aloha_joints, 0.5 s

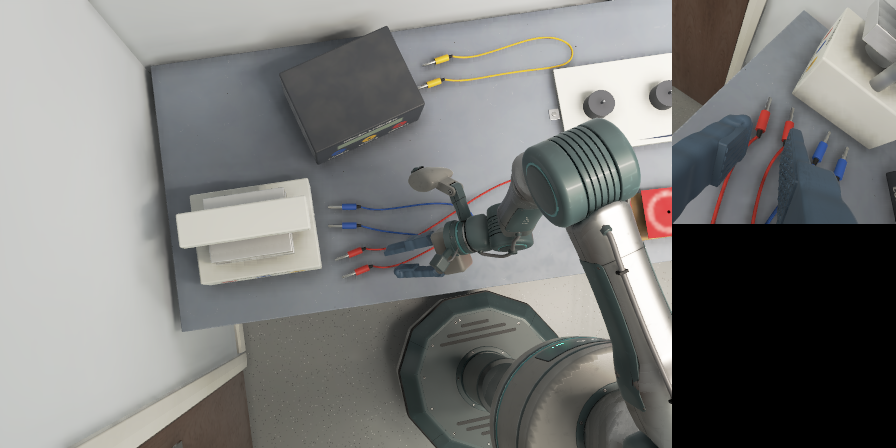R joints -12 71 119 111 55 -30, 401 271 988, 2 78 -62, 96 16 24, 28. Torso joints 495. Base. Camera 336 393 2311, 11 -2 -99, -21 -98 -1
[-0.211, 1.232, 2.084, 1.941, 0.954, -0.521, 0.31, 0.495, 0.000, 0.000, 0.000]

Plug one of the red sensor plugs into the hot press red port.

[-0.382, 1.314, 1.994, 2.092, 0.969, -0.491, 0.24, 0.495, 0.000, 0.000, 0.000]
